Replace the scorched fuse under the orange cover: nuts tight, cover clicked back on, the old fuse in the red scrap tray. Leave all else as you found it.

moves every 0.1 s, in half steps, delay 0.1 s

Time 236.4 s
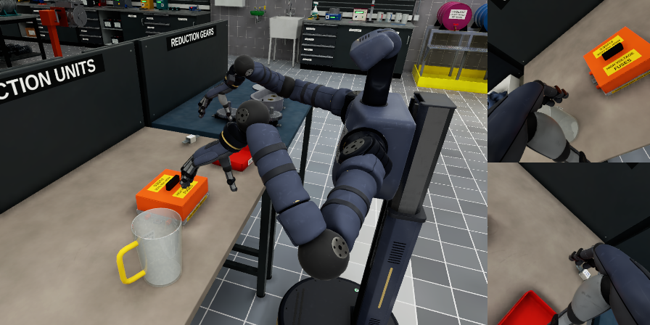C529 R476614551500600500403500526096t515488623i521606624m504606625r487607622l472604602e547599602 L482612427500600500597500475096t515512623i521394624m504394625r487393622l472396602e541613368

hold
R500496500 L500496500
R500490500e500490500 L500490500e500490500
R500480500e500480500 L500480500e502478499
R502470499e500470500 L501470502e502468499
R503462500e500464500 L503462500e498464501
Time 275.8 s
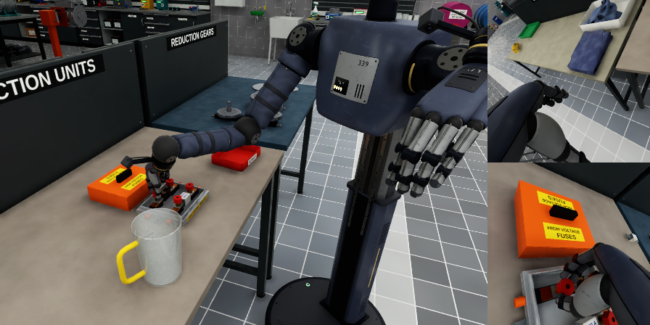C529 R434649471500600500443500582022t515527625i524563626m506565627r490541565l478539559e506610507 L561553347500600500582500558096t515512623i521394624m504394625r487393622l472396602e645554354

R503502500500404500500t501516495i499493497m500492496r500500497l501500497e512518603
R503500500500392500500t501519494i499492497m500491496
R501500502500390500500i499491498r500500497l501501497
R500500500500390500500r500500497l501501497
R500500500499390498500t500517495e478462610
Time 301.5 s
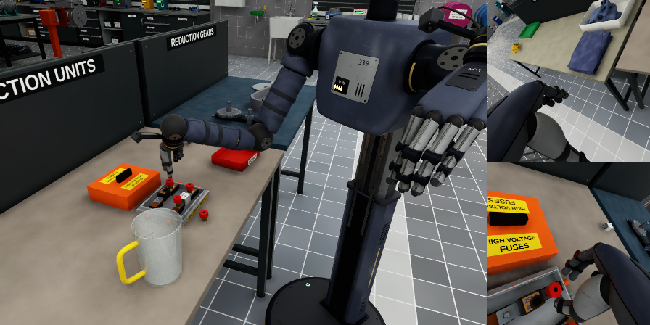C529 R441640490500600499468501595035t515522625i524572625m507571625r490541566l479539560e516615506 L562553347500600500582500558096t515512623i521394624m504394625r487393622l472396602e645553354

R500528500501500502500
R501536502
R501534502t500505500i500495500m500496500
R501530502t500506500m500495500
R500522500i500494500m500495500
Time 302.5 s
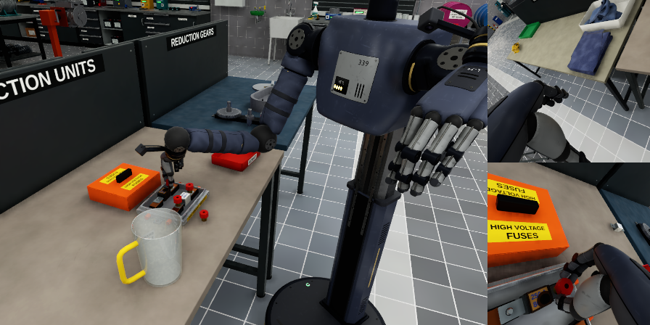C529 R441650490500600501452499588022t515528624i524565626m507565626r490541566l479539559e520618510 L561553347500600500582500558096t515512623i521394624m504394625r487393622l472396602e645553354

R500502500500400500500t503531487i497484494m499486493e519514618
R500500500500390500500t503530488r500500497
R500500500499388498500i498484494m500485494r500500497l501500498e507488631
R500500500499388498500l501501498
R500500500500388500500r500500497l501501498
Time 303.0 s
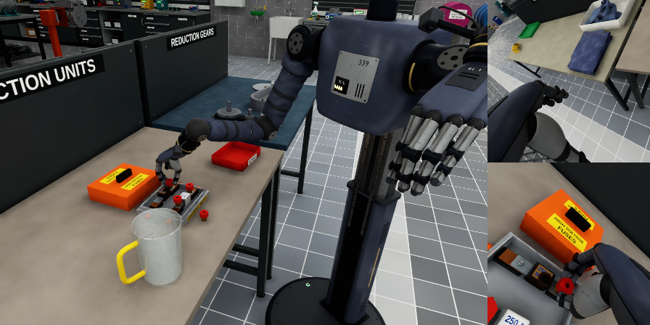C529 R441650490500600501400500509019t515530624i525563625m507564625r490541561l479540555e523617542 L562553348500600500582500558096t515512623i521394624m504394625r487393622l472396602e645554354

R500500500500388500500i497485495r500500497l500500498
R502500499497388500500
R502500499499394498500r500501497l500500498
R500500500499400498500
R502500499499404498500
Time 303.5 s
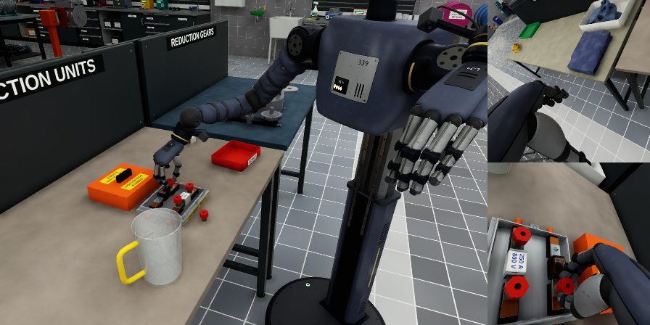C529 R441650490500600501438501421019t514530624i525563625m507564625r491541557l479540552e510599566 L561553348500600500582500558096t515512623i521394624m504394625r487393622l472396602e645554354

R502500499499408498500t506530488r499501499l500501499e440446504
R502500499499406498500e439460481
R500500500499400498500
R502500499499394498500
R502500499499390498500
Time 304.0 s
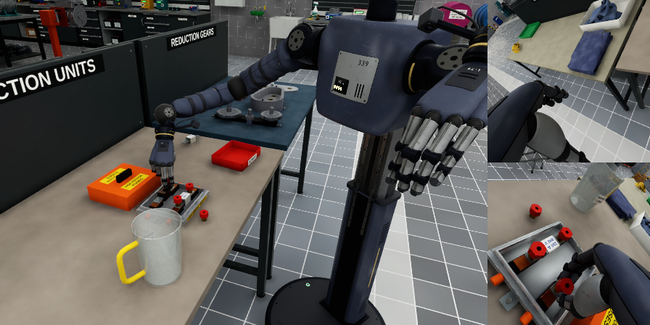C529 R441650490500600501523501403019t515530624i525563625m507564625r490542556l478541552e494590559 L561553347500600500582500558096t515512623i521394624m504394625r487393622l472396602e645554354

R502500499500388500500
R502500499500388500500
R503500497500388500500
R503500497503388500500
R502500499503394500500
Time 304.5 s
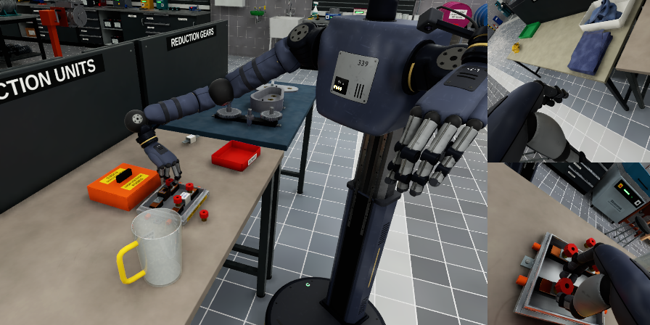C529 R441650490500600500595500469019t516529624i525563625m507564625r490542556l478541552e481585533 L561553347500600500582500558096t515512623i521394624m504394625r487393622l472396602e645554354

R503500500503414500500
R503500500500440500500t502521493i498490497m499491496
R503498500500470500500t500505499i499498499m500498499
R503498500501490502500t499499500i500501500m500501500
Rt500498500i500502500m500503500
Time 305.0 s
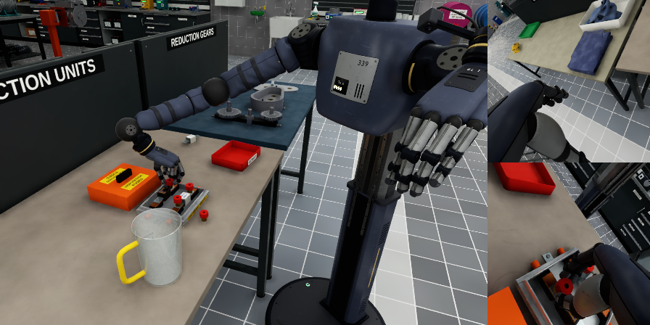C529 R441649490500600500599500515022t516527625i525564625m507564625r490542556l478541552e479583524 L561553347500600500582500558096t515512623i521394624m504394625r487393622l472396602e645554354

Rt500497500i500503500m500504500
Rt500496500i500505500m500506500r500500501l500500501
R500500500t499496499m500504500r500498503
Rt499498499i499503500r500498506l500498505
R498500501500508500500t499500500r500500504l500499504
